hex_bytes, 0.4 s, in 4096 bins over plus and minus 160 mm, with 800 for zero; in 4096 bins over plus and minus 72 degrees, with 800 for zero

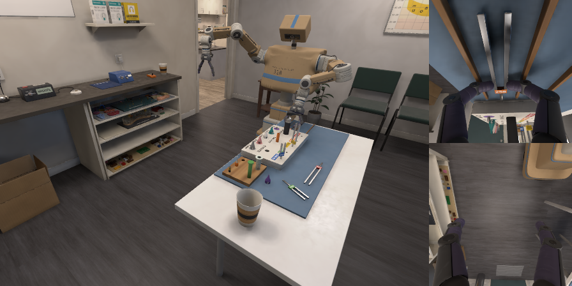R -60 383 1807, 0 100 0, 80 0 -60, 126, tips 0 -74 146, 0 74 147. L 515 619 1334, -29 88 -37, 80 0 -61, 20, tips 0 18 130, 0 -18 131. Base. Camera 634, 1 49 87, 100 -2 0

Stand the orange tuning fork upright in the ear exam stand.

8008008008008008000008008008008008008007C380479980680180CF5E80080080080080C7FD800800800
